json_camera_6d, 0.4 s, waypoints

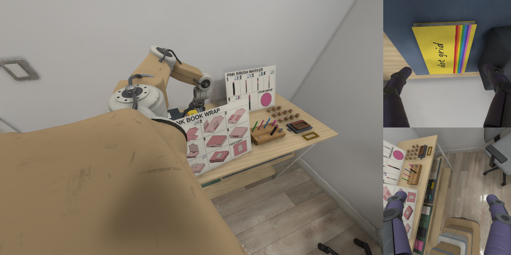R 416 152 34, 42 12 90, 43 85 -32, 126, tips 0 -74 146, 0 74 147. L 13 -96 844, -14 31 94, -95 22 -22, 117, tips 0 67 146, 0 -67 147. Base. Head 69 46. Camera 622, 0 -69 -72
{"right": {"position": [0.416, 0.152, 0.034], "rotation": [0.801, -0.516, -0.304, 0.427, 0.848, -0.315], "gripper": 0.126, "thumb": [0.000, -0.074, 0.146], "index": [0.000, 0.074, 0.147]}, "left": {"position": [0.013, -0.096, 0.844], "rotation": [0.273, 0.925, -0.263, -0.951, 0.219, -0.218], "gripper": 0.117, "thumb": [0.000, 0.067, 0.146], "index": [0.000, -0.067, 0.147]}, "base": [0.000, 0.000, 0.000], "head": [1.200, 0.801]}

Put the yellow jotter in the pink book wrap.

{"right": {"position": [0.416, 0.153, 0.034], "rotation": [0.800, -0.516, -0.305, 0.427, 0.848, -0.314], "gripper": 0.126, "thumb": [0.000, -0.074, 0.146], "index": [0.000, 0.074, 0.147]}, "left": {"position": [0.009, -0.064, 0.894], "rotation": [0.270, 0.925, -0.267, -0.954, 0.219, -0.205], "gripper": 0.118, "thumb": [0.000, 0.067, 0.146], "index": [0.000, -0.067, 0.147]}, "base": [0.000, 0.000, 0.000], "head": [1.200, 0.801]}
